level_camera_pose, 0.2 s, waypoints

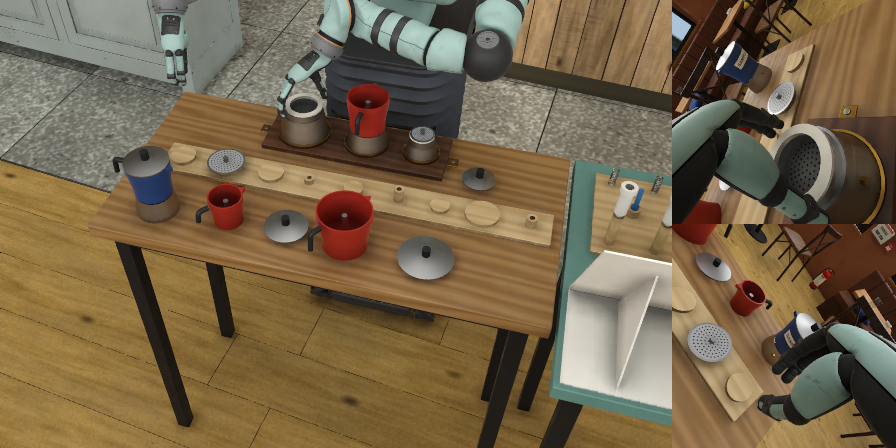R -308 817 1178, 0 100 0, -3 0 -100, 24, tips 13 21 104, 18 57 105, 4 58 105. L -77 900 1195, 1 100 -5, 83 2 55, 81, tips 12 12 103, 18 -90 104, 3 -90 105. Base. Camera 1788, -1 73 69, 100 1 0
R423704545500600500497500400024t500500500i500500500m500500500 L481725549501600495583502555081t500500500i500500500m500500500 B500500500

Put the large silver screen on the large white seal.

R426708541500600500501500400024
